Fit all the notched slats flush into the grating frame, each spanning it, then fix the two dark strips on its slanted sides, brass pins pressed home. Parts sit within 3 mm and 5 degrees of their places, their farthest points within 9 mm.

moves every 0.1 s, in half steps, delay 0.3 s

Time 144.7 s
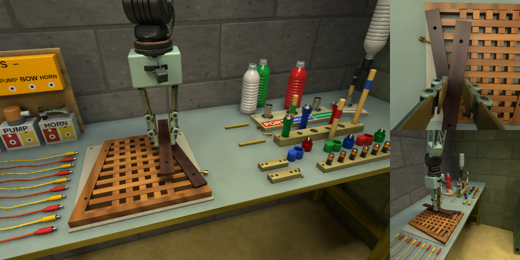C530 R472587390501600502401502485033e454401329

R399502453498504502500
R403504455498504502500
R410508460498504504500
R435518472
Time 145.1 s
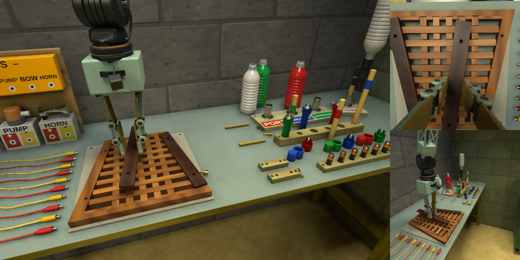C530 R450587380501600501401501488033e440396328

R462530483498502504500
R485530494
R496520499
hold
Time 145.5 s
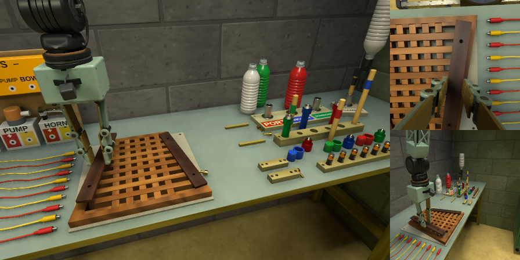C530 R434590372501600501400501490033e430396329

hold
hold
R500504500
R500508498502500500500
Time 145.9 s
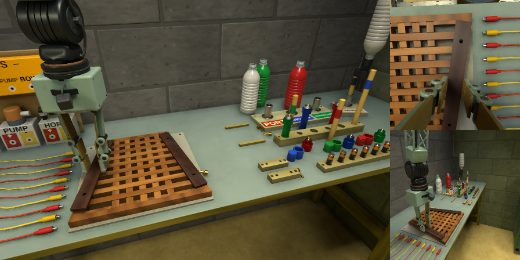C530 R433594372500600500400500491033e431398331

R500508500
R500504500500500500510
R500502500500500500506
hold
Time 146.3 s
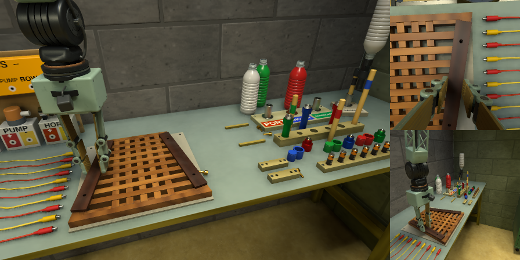C530 R433595371500600500400500491033e431399331

hold
hold
hold
hold
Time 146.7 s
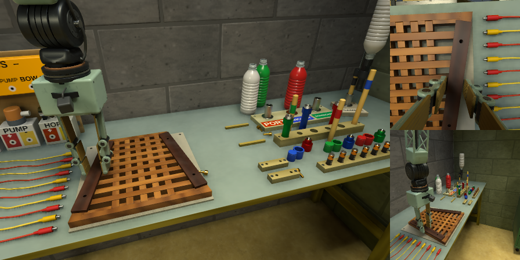C530 R433595371500600500400500491039e431399331

R502480500500504500500
R508460501500512500485
R528452500500522500500
R552462501500532500500
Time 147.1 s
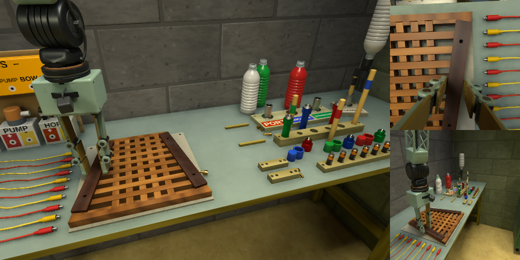C530 R433595371500600500400500491039e431399331

R572476503500538500500
R580488502500538500500
R582500502498538500500
R582502502498538500500
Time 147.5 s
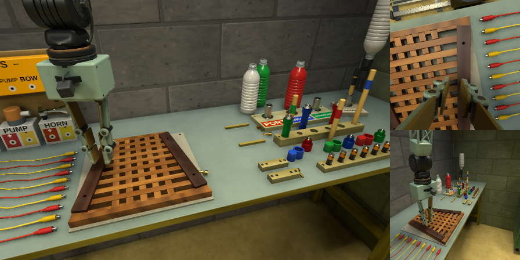C530 R443585372500600501401500513024e438392325

R580500502500538498500
R580500502500536498500
R580500502500538498500
R582500502500538498500
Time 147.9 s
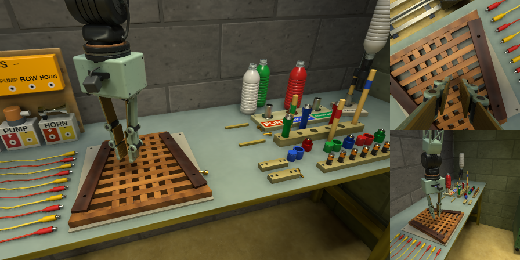C530 R460585372499600500409499540024e451393324

R582500502500538498500
R582500502500536498500
R580500502500536498500
R581500500500538498500
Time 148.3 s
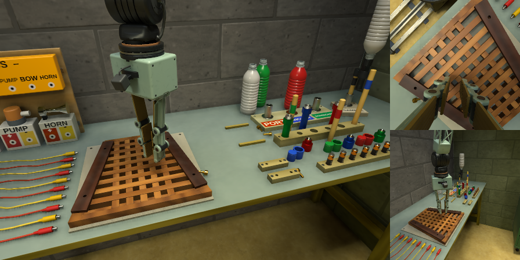C530 R477585373499600500423499564024e463395322

R582502502501538496500
R580508502500538498500
R574522503500536498500
R566536502500536498500
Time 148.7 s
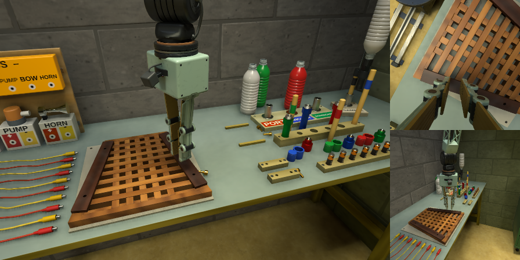C530 R492585373499600500441499581024e471396321

R542546503501530496500
R520544499501524496500
R504532499501514496500
R500520500
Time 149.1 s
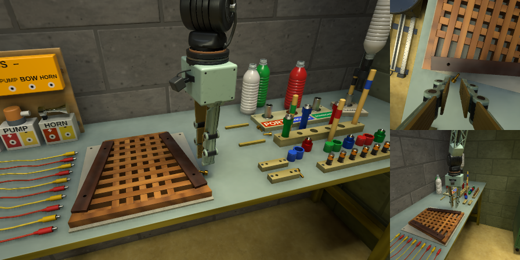C530 R508592374499600500467500594024e484405321

R500508500
hold
R498500500
hold
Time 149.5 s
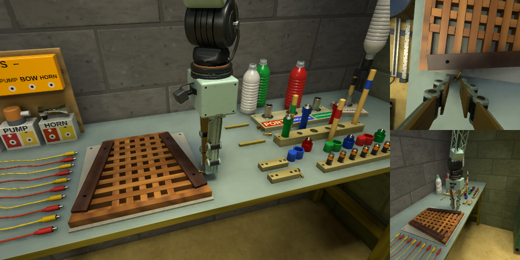C530 R509597374500600500473500596024e485408323

hold
hold
R502508500
R502516502
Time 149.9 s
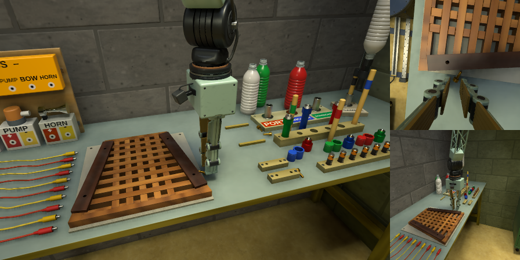C530 R509597374500600500473500596024e484408323

R500522502
R500518500
R500512500
hold
hold
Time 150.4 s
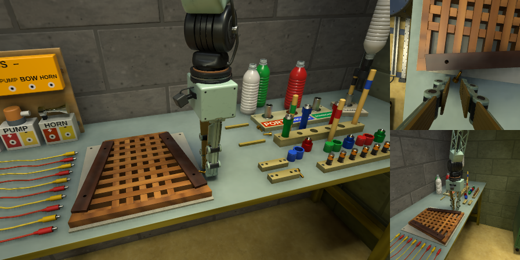C530 R509600374500600500473500596024e485411325

R500498500500500500476
hold
R500500500
hold
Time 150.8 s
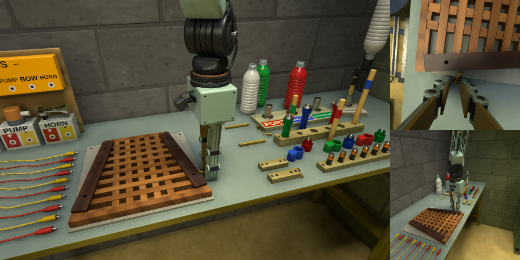C530 R509601374500600500473500596024e485411325

hold
hold
R512500498
R525500497
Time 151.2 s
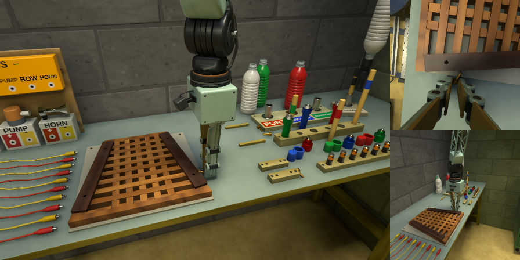C530 R509601374500600500473500596014e485411325

R531500496
R527500497
R514500498
R504500499500500500510
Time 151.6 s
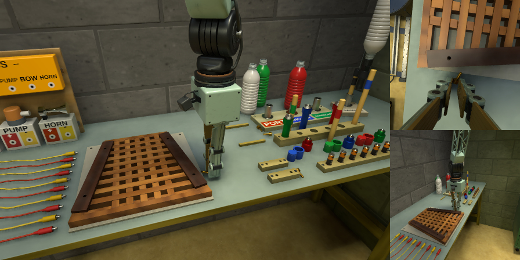C530 R512601374500600500473500596014e487412324

R500500500500500500509
hold
hold
R498500500500502498500
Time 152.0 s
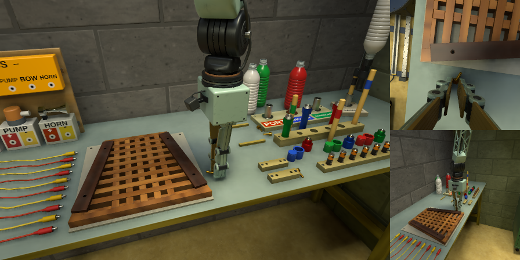C530 R515601373500600500473500596023e489412323

R494500499500514498500
R490500497500528500500
R490500497500534500500
R492500499500536500500
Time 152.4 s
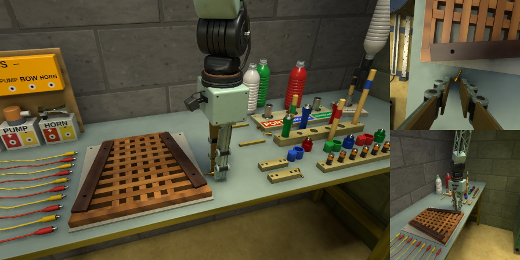C530 R514601373500600500477500597023e489412324

R494500499500536500500
R498500500500532500500
R500500500500520500500
hold
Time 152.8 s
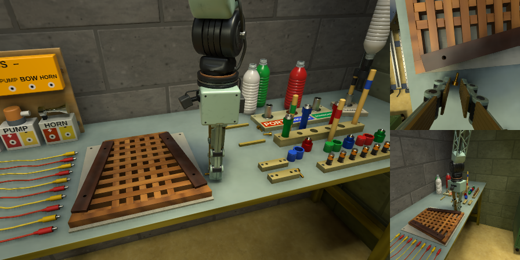C530 R512601373500600500503500600023e488412324

hold
R500500500500498500477
hold
hold
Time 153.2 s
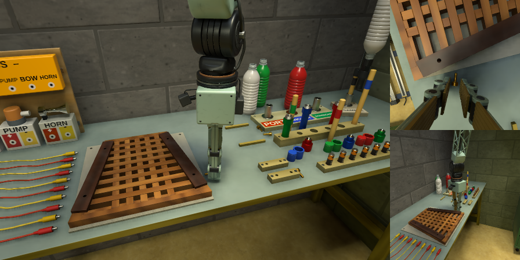C530 R512601373500600500512500599023e488412324

hold
hold
hold
R500482500500502500500
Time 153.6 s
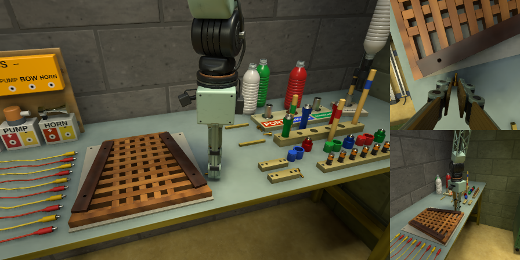C530 R512601373500600500511500599013e488412324

R500464498500506500500
R497454494500518500500
R492458487500530502500
R487462478500536502500
R482470469498536502500
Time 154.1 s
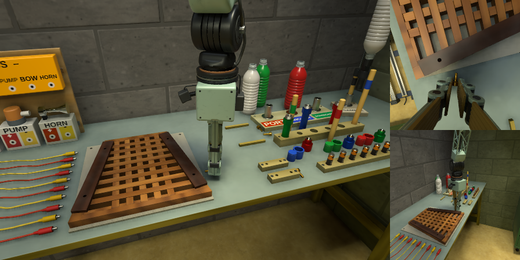C530 R512596372501600500515499599013e486407321

R479482463498536502500
R477490459498536500500
R475494459500536500500
R475498459498536502500
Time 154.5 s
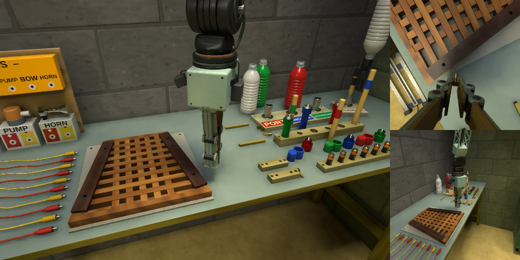C530 R509589367500600501540499592013e484399317

R475502457498536502500
R475500457498536502500
R475498459498536502500
R475500459498534502500
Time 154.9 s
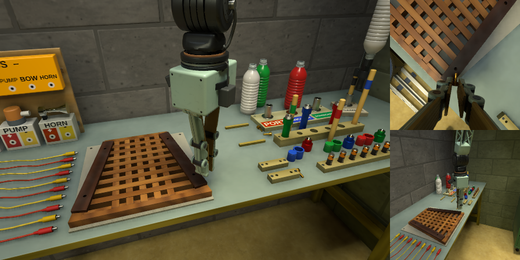C530 R504588358501600501563499578013e482395315

R475504459498534502500
R475504457498536500500
R477508459498536500500
R479516463500536502500
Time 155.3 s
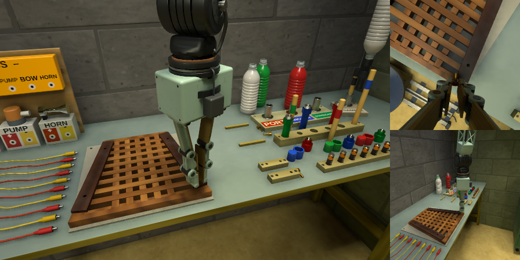C530 R499588349500600501581499559013e481392313

R483530474500534502500
R490538483498530502500
R495538491498518502500
R498530498
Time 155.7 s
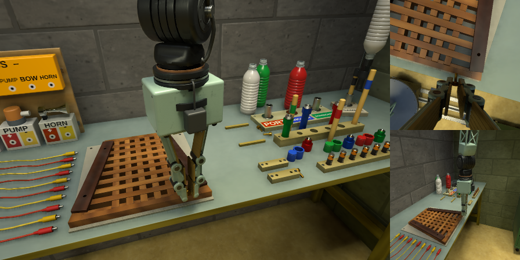C530 R494590341500600501594499535013e481393313

R499516506
R497504510
R497492510
R497486510
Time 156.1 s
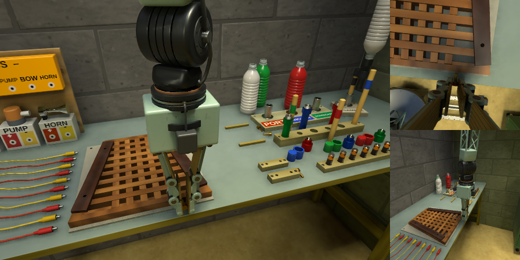C530 R493598340499600500597501524013e483398317

R496480514
R495480520
R495484522
R495488520
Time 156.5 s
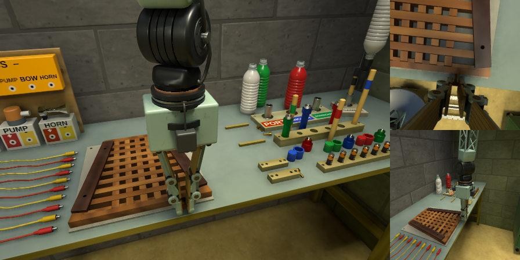C530 R493596341500600499597501524013e481396317

R496494518
R496496514502502500500
R497498510
R499498504
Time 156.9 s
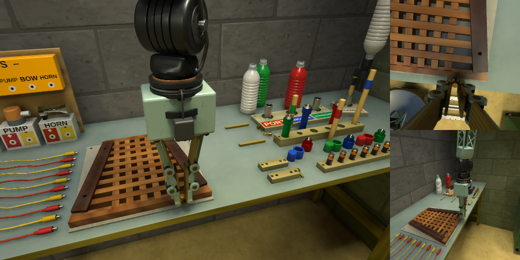C530 R492593344500600499597500525013e479395316

R500494500
R500488498
R502474500
R503464506
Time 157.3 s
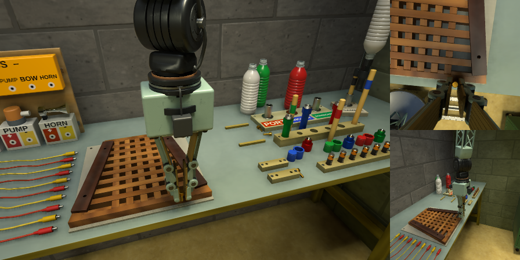C530 R492593345500600499597500523012e478395317

R512462532
R522468561
R529482576
R527498574
